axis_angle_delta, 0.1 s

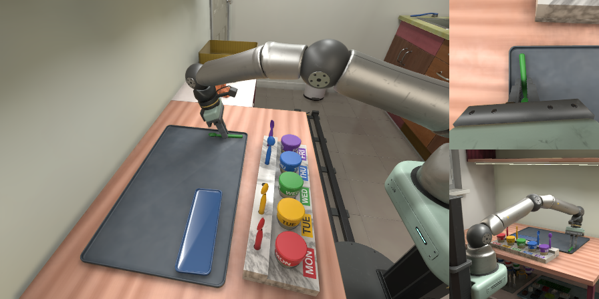R 633 -220 20, -37 -2 -93, -5 100 0, 11. Base. Camera 549 442 491, 10 -77 -63, -99 -13 1

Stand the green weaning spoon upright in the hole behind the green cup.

position: -0.1 0.3 1.5; rotation: 0.67 -0.25 0.70 0.4; gripper: 0.8
